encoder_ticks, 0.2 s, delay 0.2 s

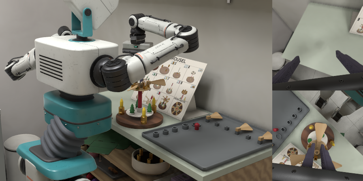R joints 109 12 -84 99 106 -95 -119, 379 22 215, 7 3 -100, -48 88 0, 19. L joints -18 64 47 133 -114 103 -142, 371 474 159, 47 17 -87, 34 -94 0, 128. Torso joints 305. Base. Camera -683 -1168 618, 64 72 -28, 75 -66 2
3289,2180,1095,3175,3255,972,689,19,1838,2776,2584,3561,750,3223,433,128,305,0,0,2048

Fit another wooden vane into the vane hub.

3317,2260,1050,3169,3267,963,928,26,1838,2775,2584,3561,749,3222,433,128,305,0,0,2048
